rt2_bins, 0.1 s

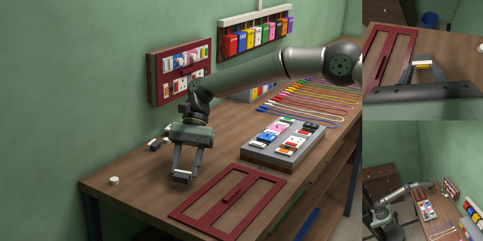R 700 213 42, -18 61 -77, 96 28 -1, 45. Base. Camera 199 909 546, 55 -74 -39, -81 -59 -1

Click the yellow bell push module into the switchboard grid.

0 125 110 134 112 127 126 175 128 128 128
